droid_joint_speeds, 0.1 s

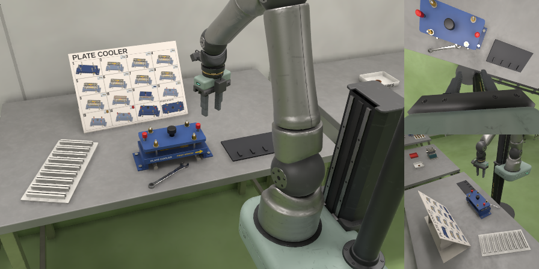R joints 77 13 -7 118 2 48 -19, 91 -416 229, 0 -1 -100, -92 -40 0, 45. Torso joints 572. Camera 461 558 856, -27 -77 -57, -95 32 2

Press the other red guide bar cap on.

[-0.03, -0.29, -0.02, 0.19, -0.04, 0.09, 0.03, 0.59, 0.000]
